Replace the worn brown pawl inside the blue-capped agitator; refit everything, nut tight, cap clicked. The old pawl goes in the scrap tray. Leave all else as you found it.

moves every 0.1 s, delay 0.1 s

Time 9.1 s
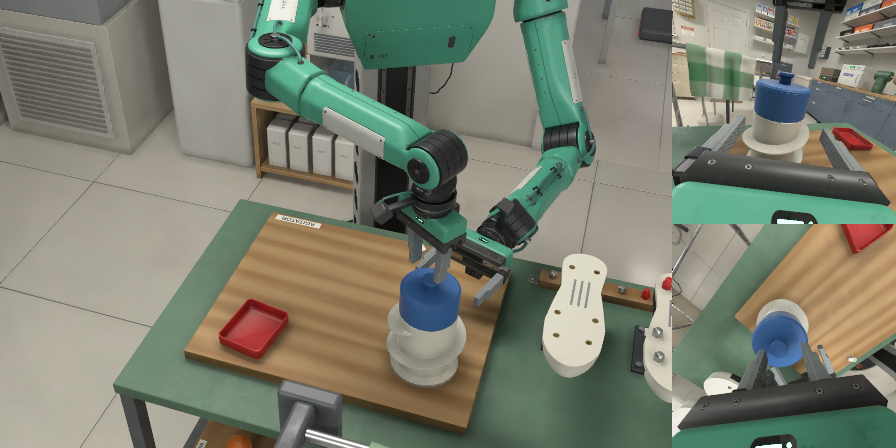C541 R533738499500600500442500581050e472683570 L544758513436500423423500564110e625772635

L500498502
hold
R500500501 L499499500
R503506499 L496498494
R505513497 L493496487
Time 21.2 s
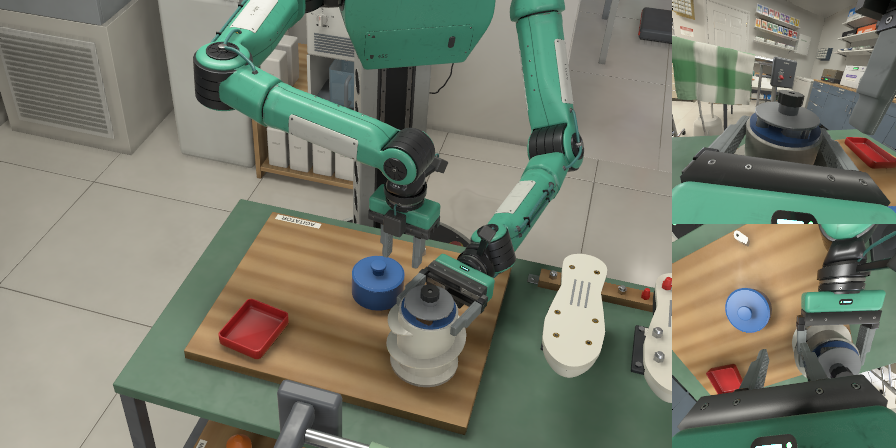C541 R526751518500600500580500440046e449690574 L534761497436499423423500564099e615764621

R516478467500552500500
R515482468500552500500
R513489472500552500500
R511499478499551500500
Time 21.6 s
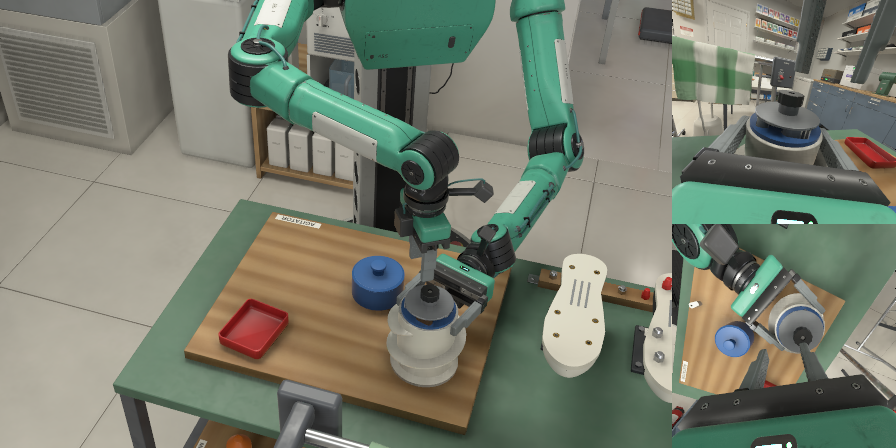C541 R533742502501600501505501400046e468686570 L534761497436499423423500564099e615764621

R507506486499544501500
R503511493500532500500
R501509498500519500500
R499504500499508500500
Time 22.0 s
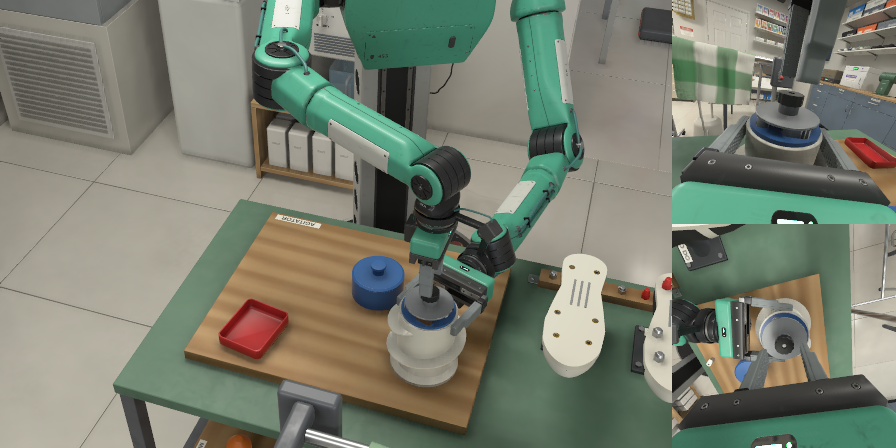C541 R535746498500600500456500410046e475688570 L534761497436499423423500564099e615764621

R500500501499502500500
hold
hold
hold
